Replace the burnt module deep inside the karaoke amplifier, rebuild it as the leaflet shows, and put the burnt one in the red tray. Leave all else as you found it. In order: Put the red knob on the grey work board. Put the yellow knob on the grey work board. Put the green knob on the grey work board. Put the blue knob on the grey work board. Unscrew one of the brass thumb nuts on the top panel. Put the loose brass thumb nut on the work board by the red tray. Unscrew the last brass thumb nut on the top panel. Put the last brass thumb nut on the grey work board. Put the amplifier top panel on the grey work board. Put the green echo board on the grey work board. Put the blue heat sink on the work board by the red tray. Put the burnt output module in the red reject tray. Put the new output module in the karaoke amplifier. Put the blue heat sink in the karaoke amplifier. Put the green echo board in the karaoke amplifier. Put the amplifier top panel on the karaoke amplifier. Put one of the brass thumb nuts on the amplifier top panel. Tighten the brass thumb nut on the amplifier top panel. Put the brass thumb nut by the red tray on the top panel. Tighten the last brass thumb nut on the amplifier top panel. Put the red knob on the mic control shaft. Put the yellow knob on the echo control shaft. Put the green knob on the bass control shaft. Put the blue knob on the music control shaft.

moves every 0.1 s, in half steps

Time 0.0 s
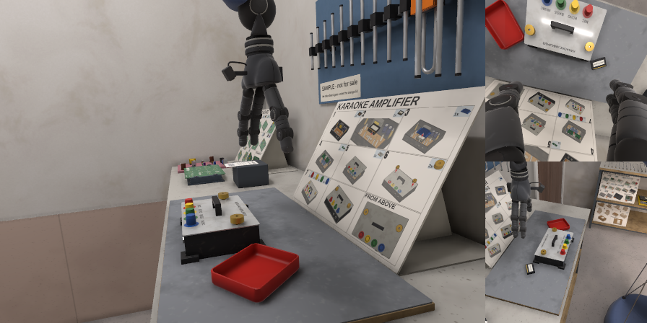C509 R514514410500600500462500593152t500408677i515590678m485590678e472410308

R497498501
B504496505
B512487516
B520478526
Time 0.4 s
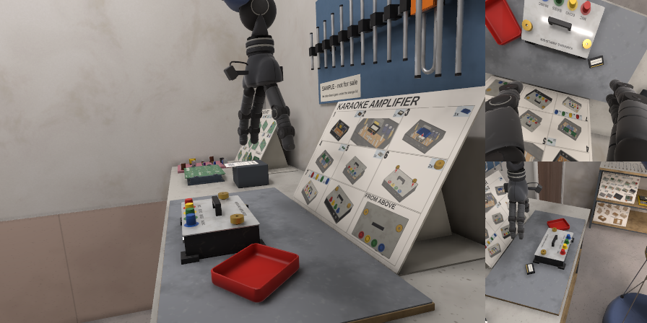C509 R515514414500600500459500591152t500408677i515590678m485590678e476410310

B523476529
B519481523
hold
hold
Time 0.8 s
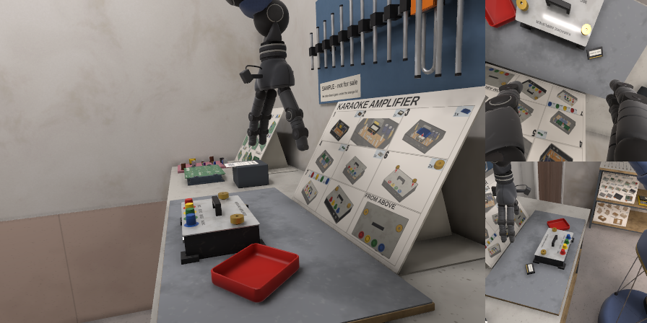C509 R521515420499600500455500589152t500408677i515590678m485590678e487410316

hold
hold
hold
hold
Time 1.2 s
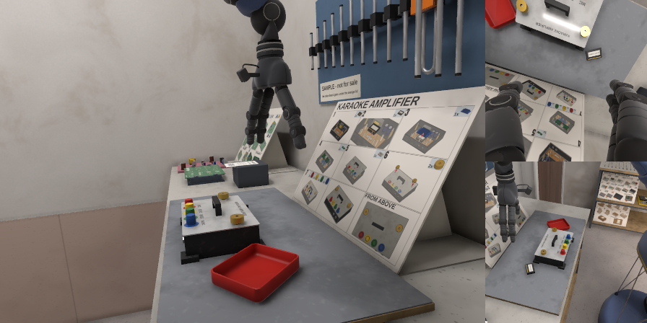C509 R520515421500600500455500589152t500408677i515590678m485590678e487410316

hold
hold
hold
hold
